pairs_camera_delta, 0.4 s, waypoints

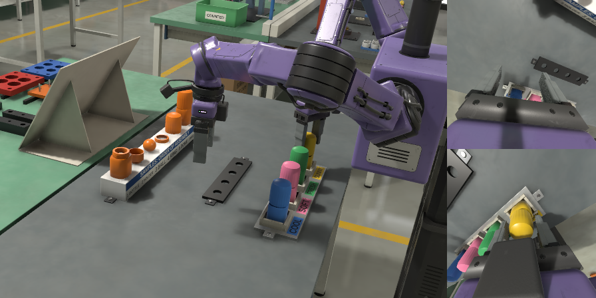R 234 -22 1478, -9 90 42, 75 -22 62, 58. L -45 0 1196, -9 90 42, 15 -41 90, 80. Base. Camera 682, 9 -90 -42

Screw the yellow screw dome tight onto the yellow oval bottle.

R: position x=+0 y=+1 z=-1 rotation rx=+2.2 ry=-22.4 rz=-10.6 | L: position x=+0 y=+0 z=+0 rotation rx=+0.0 ry=+0.0 rz=-0.1 | base forward=+0 left=+0 turn_left=-0.1
